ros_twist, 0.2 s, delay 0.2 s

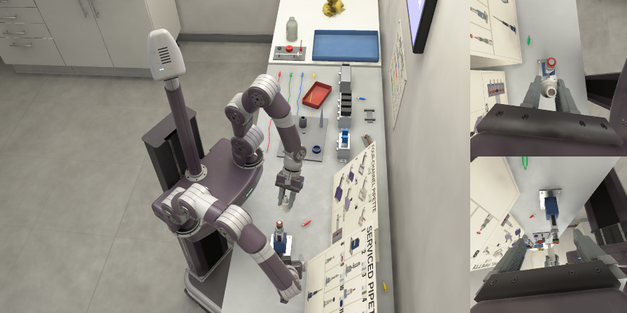R 417 -56 226, -48 58 -66, -77 -64 -1, 94. L 290 120 260, 11 -45 -89, -97 -24 0, 30. Base. Camera 866 -647 1707, -47 44 -76, 76 64 -10

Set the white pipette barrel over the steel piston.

right_twist: {linear: {x: 0.000, y: 0.000, z: 0.000}, angular: {x: 0.00, y: 0.00, z: 0.00}}
right_gripper: {position: 0.094}
left_twist: {linear: {x: 0.013, y: -0.057, z: 0.002}, angular: {x: 0.00, y: 0.00, z: -0.13}}
left_gripper: {position: 0.024}
cmd_vel: {linear: {x: 0.000, y: 0.000}, angular: {z: 0.00}}
